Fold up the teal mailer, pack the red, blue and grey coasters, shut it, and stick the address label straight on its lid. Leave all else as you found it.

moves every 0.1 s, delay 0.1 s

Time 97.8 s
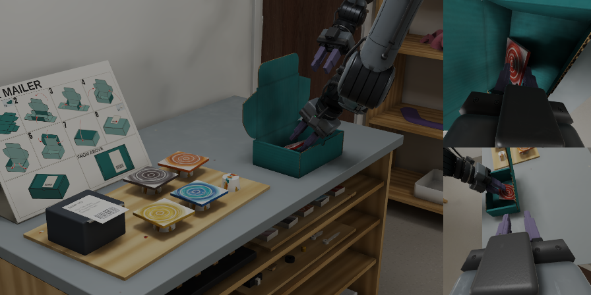C522 R569634733450562440424501564031e667559746 L550674682458584535564555446030e570599578

L502511498490500488500
L501509498490500488500
L502508499490500488500
L502507499490500488500
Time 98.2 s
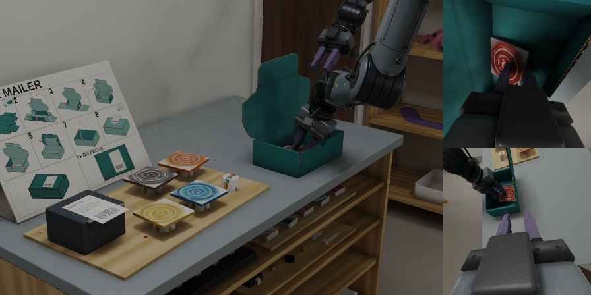C522 R569634733450562440424501564031e667559746 L551679681472593523571536440031e575600582

L502504498492500490500
L503502498494500492500
R500500499 L503502497494500493500
L503500498494500493500
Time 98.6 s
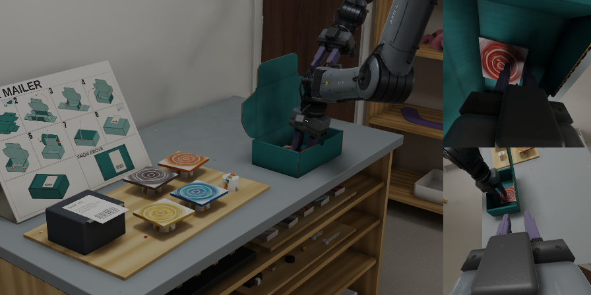C522 R569634733450562440424501564031e667559746 L552681680487598511576517437030e581601590

L504489497
L504476497
L503470496
L503468498
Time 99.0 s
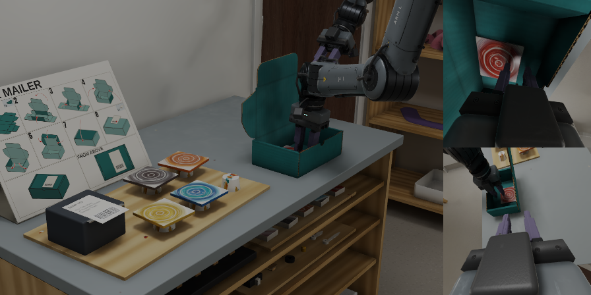C522 R569634733450562440424501564031e667559746 L554674678493600506576509436030e584601590

L504469498
L503471497
L502482498
L501493500
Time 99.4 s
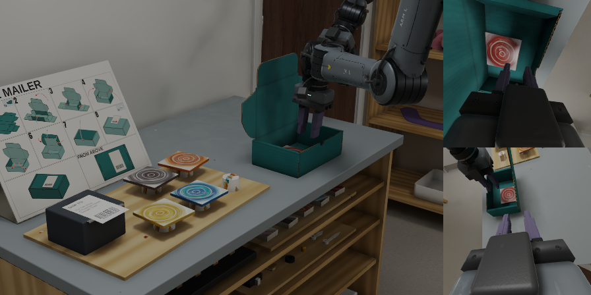C522 R569634733450562440424501564031e667559746 L555662677493600506576510436030e587602589

hold
hold
L488492495508500510497
L478483491516500520500
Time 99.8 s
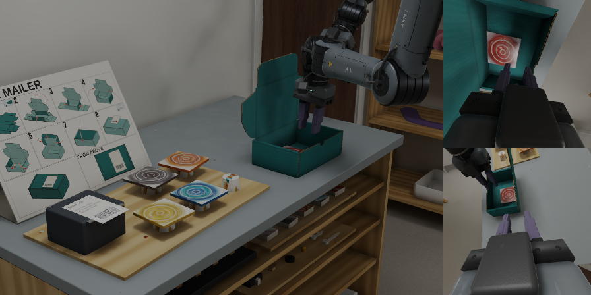C522 R569634733450562440424501564031e667559746 L555660677493600506576509436030e587602589

L477481485518500522500e440485438
L479481486518501521500e435474449
L477484478517501520500e435464458
L470488464517500520500e442458463
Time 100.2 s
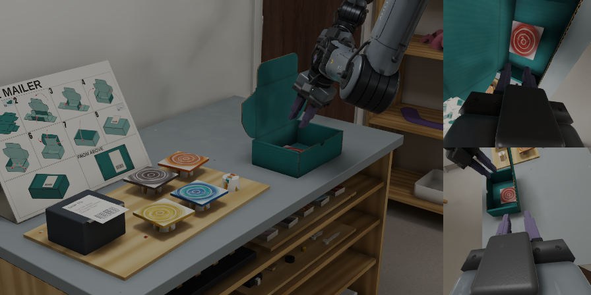C522 R569634733450562440424501565031e667559746 L545651672460585533565552445027e556591562

L466493453514500518500e461463464
L467497449511500514500
L470500449510500512497
L471502449508500511500
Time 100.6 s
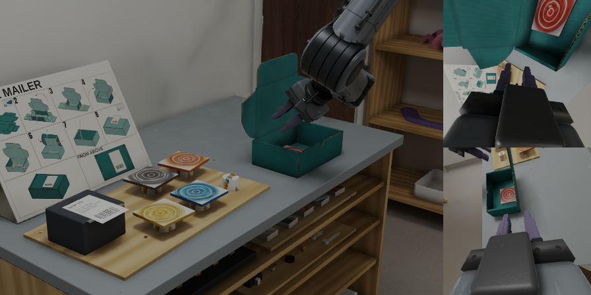C522 R569634733450562440424501564031e667559746 L530648651442565549550576458027e545577545

L472503449507499510500
L473504449507499509500
L474505449507500509500e500482478
L473505448507500509500e500484482
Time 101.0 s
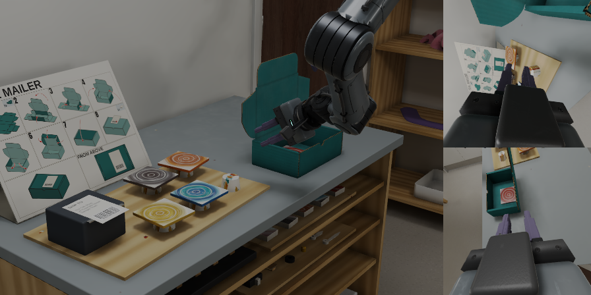C522 R569634733450562440424501564031e667559746 L519649632434552554540585467024e545571535

L473504448507499509500
L474504448507499509500
L475505448507500508500
L474505448507500508500
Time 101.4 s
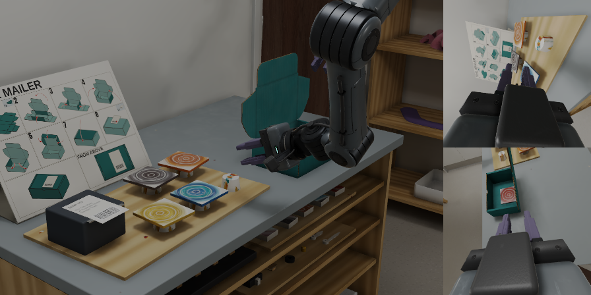C522 R569634733450562440424501564031e667559746 L507651609428536559528593477024e547565528

L481503462505499507500
L493501485
L499501499
hold
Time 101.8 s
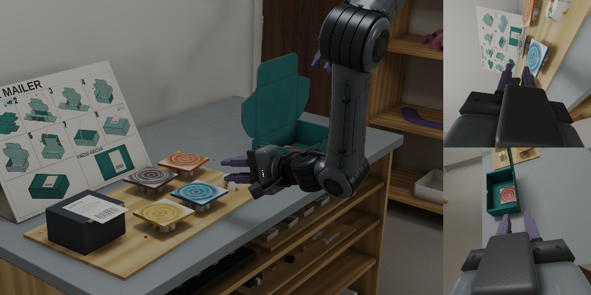C522 R569634733450562440424501564031e667559746 L499653593425525561520597484024e549566526

hold
L500508501
L498522501
L498531502
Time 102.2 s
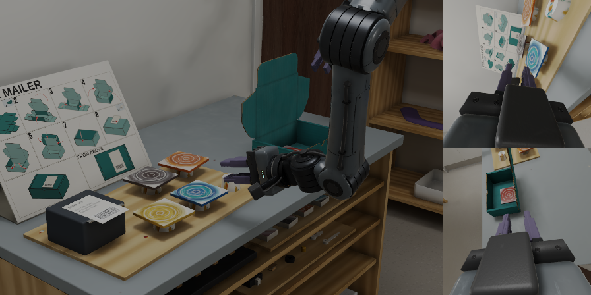C522 R569634733450562440424501564031e667559746 L499655593425526561520597484024e551570528

L498532503e510526521
L494528506
L487522510
L485515511
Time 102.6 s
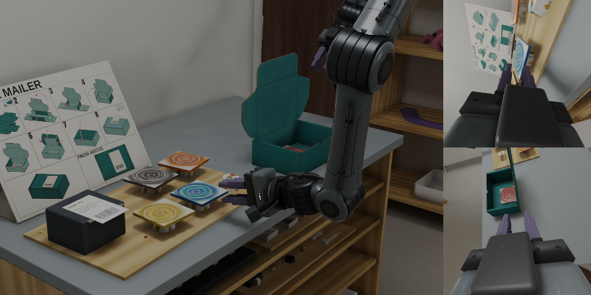C522 R569634733450562440424501564031e667559746 L497667595425525561519597484024e555579535

L488507509
L489503507
L490503507499499499495
L494501506500499500500
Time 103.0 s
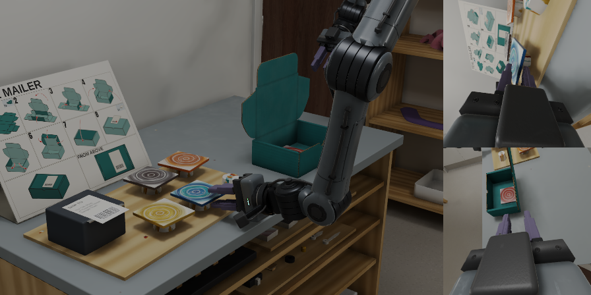C522 R569634733450562440424501564031e667559746 L491672600425526561520597484024e555583542

L497497503501500501485
L500496500502500502500
L500494499502500503500
L501496500502500503500
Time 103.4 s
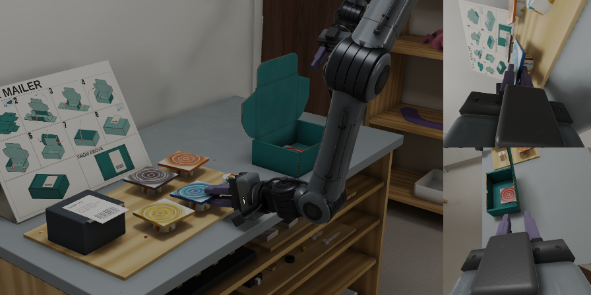C522 R569634733450562440424501564031e667559746 L490671601424524561518597485010e556584543

L500499500501500501497
L500500500500500500500
L500500500500500500493
hold
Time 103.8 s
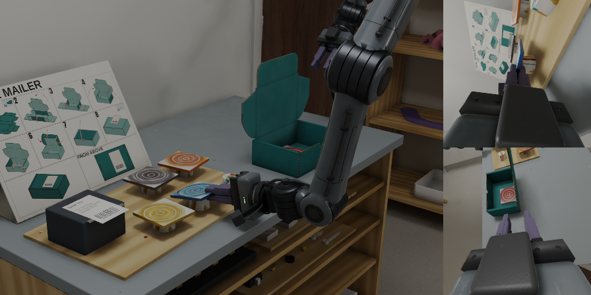C522 R569634733450562440424501564031e667559746 L490670601424521561516598487007e557585543

hold
hold
L500478501e483479484
L502456503499500499500e471460469
L508455512497500497500e473457470
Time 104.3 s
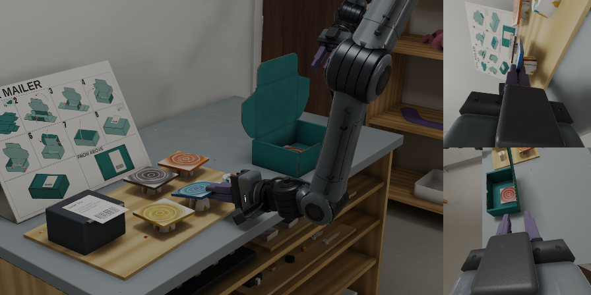C522 R569634733450562440424501564031e667559746 L491666602424521561516598487007e554582541

L522466527496501494500e481467481
L532479539494502492500
L534488543493502491500
L535492545493501490500
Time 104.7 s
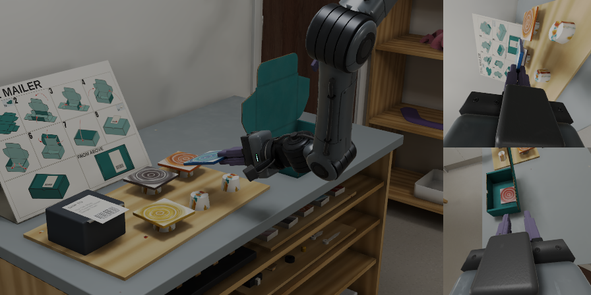C522 R569634733450562440424501565031e667559746 L501650614427534559526594478007e544566532

L536493546493501490500
L535493546492501490500e495509515
L534494546492501490500e495513520
L533494546492500491500e498517524
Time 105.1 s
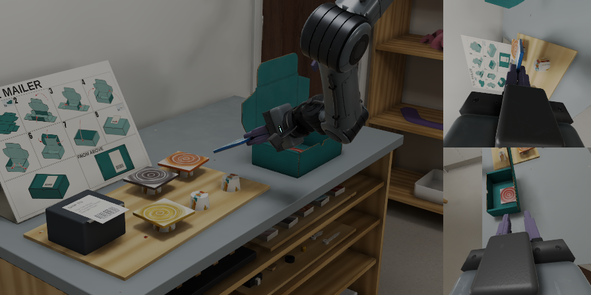C522 R569634733450562440424501564031e667559746 L515648631433549555538587468007e543568536

L532494547493500491500
L532496548493500491500
L532497547493500492500
L531498547495500493500
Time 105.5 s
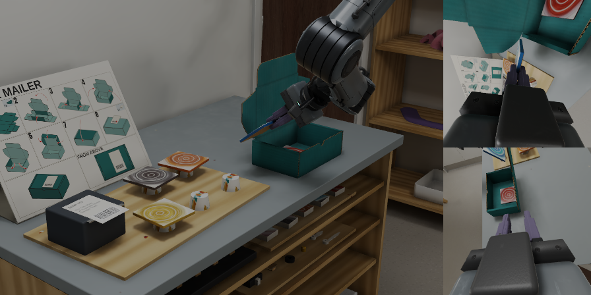C522 R569634733450562440424501564031e667559746 L530646652441564549549577459007e543577548

L531500548495500493500e509521545
L531501549495500494500
L530501548496500494500
L521501531497500496500
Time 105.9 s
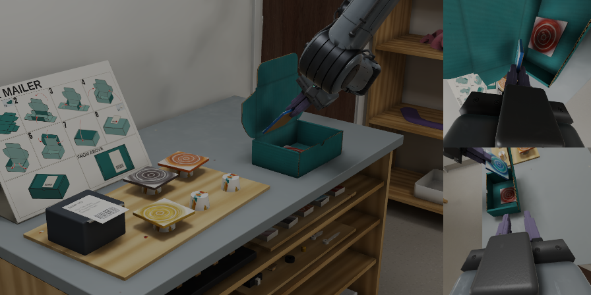C522 R569634733450562440424501564031e667559746 L544646673448574543556568452007e548587568

L508500511
hold
hold
L498513502
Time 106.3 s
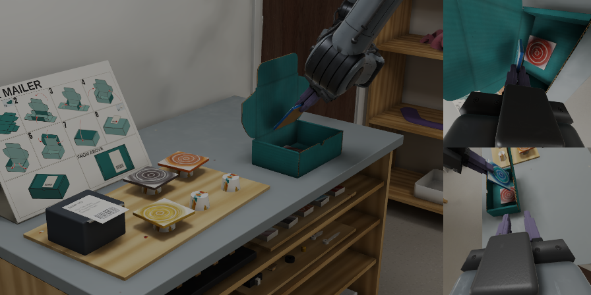C522 R569634733450562440424501564031e667559746 L549646681450577541559564451007e552590576

L496526506
L497531507501501500500
L497529506
L497523504
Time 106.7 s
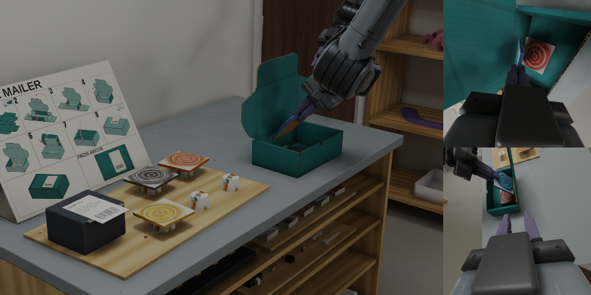C522 R569634733450562440424501564031e667559746 L548655683451577541558564451007e556593577

L499516502
L499511501
L498510501500500500510
L497505502500500500508
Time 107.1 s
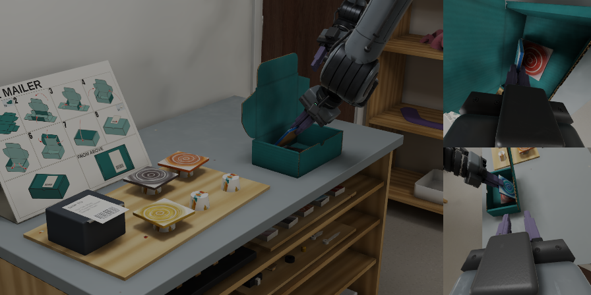C522 R569634733450562440424501564031e667559746 L547663684451576542558564451007e559594578

L497499502500500500523
L497496503
L497497502
L502505498499500499500
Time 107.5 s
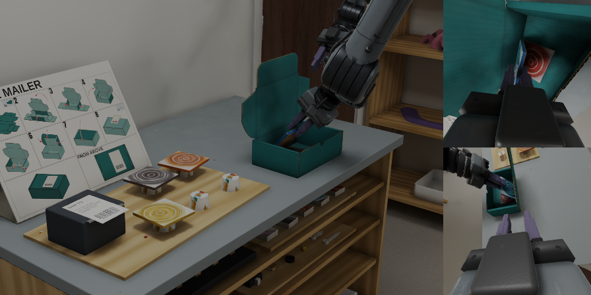C522 R569634733450562440424501564031e667559746 L546664685451576542558565451019e560594579

L508514493498500497500
L510520492495500494500
L509521493493500492500
L506518496492500490500
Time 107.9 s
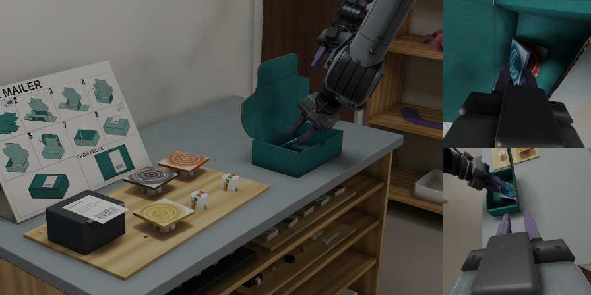C522 R569634733450562440424501564031e667559746 L549670683456582537562558447030e564596578

L504514497491500488500
L502511498490500488500
L501510498490500488500
L501508499490500488500
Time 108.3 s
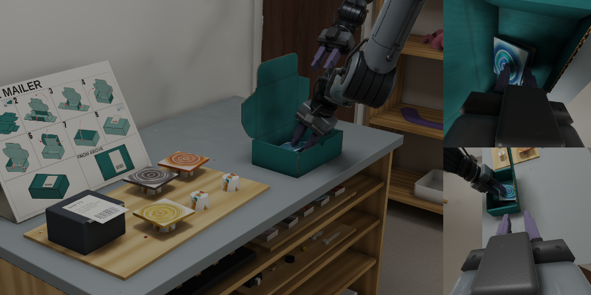C522 R569634733450562440424501564031e667559746 L551676681470592525570538440030e572599582

L502506498491500488500
L503504498492500490500
L503503498493500492500
L502501498494500493500
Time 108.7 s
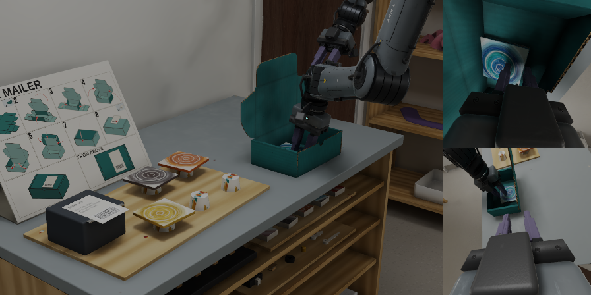C522 R569634733450562440424501564031e667559746 L551679680485598513575520437030e578600588

L503498498495500494500
L504487497497500496500
L504475497
L503470497
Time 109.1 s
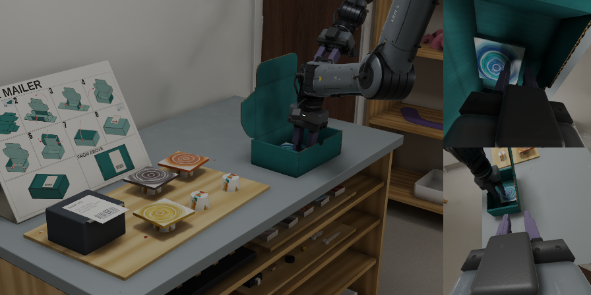C522 R569634733450562440424501564031e667559746 L553675679493600506576509436030e583601592

L503469497
L503469498
L504472498
L502483498
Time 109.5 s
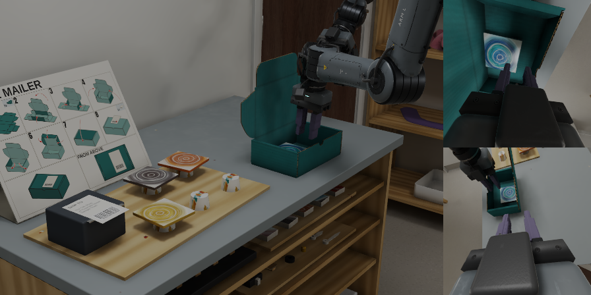C522 R569634733450562440424501564031e667559746 L554663678493600506576509436030e586601590

L501495499
hold
hold
hold
L488492496508500511500
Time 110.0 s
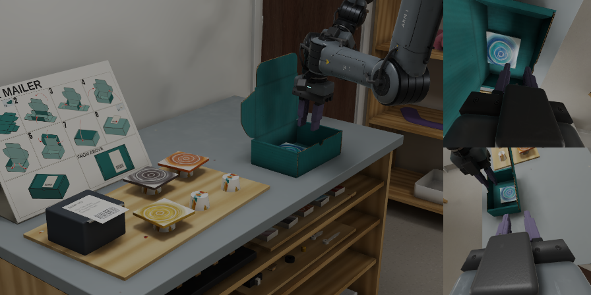C522 R569634733450562440424501564031e667559746 L555658678493600506576509436030e588602590

L478485491516500521500
L477485484518500522500e440485436
L480486486517500520500e438475448
L479487480516501519500e435465460
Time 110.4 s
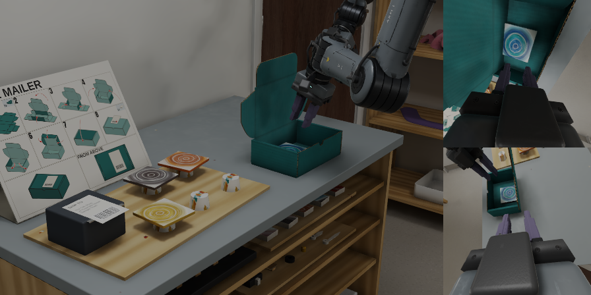C522 R569634732450562440424501564031e667559746 L547653674470592524571538441030e570599571

L472490467516501519500e439458464
L466493456515500517500
L464496452511499514500
L462499455508499510500
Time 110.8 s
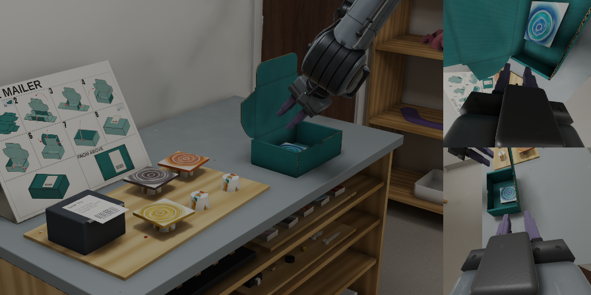C522 R569634733450562440424501564031e667559746 L534648659446571546554571454030e544580551

L457500459506498507500
L452501463504497505500e490473475
L449502467502497503500
L447501470501497502500
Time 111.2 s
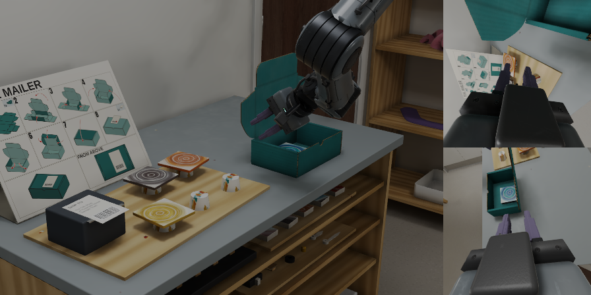C522 R569634733450562440424501564031e667559746 L517648643438562549548579462030e541571541

L448502470500497501500
L448502471500497500500
L447501471500496500500
L447501471500496501500
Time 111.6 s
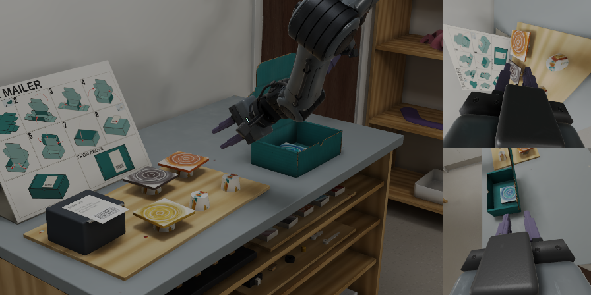C522 R569634733450562440424501564031e667559746 L490649629435560547548580465030e537560534

L447502471501497501500
L456502475501497500500
L477500486
hold
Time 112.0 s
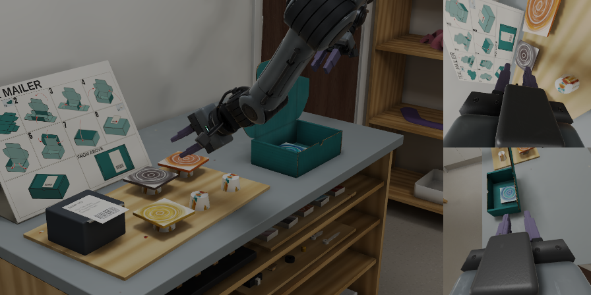C522 R569634733450562440424501565031e667559746 L470650618432559544549581468030e536558534

hold
hold
L499514501e499508508
L498529502e500518516
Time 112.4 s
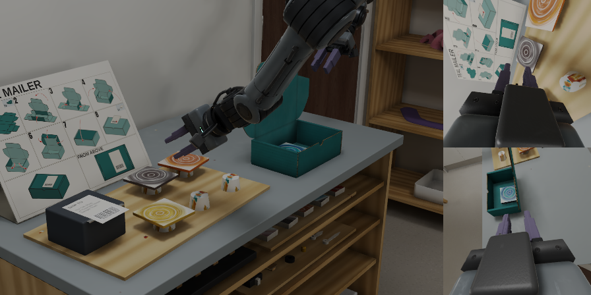C522 R569634733450562440424501564031e667559746 L469650618432559544550581469030e536559535

L498534503
L497533502
L493530505
L488525508
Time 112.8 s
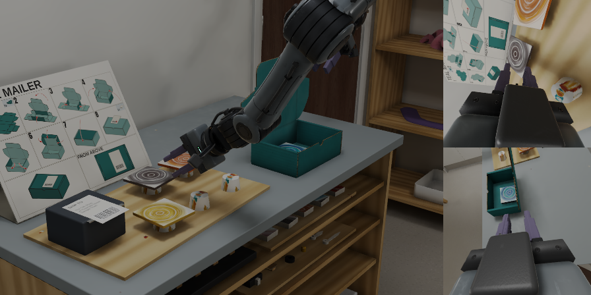C522 R569634733450562440424501564031e667559746 L468663619432559544550581469030e537566541

L487517508
L490510506
L492507505
L492506505500500501494
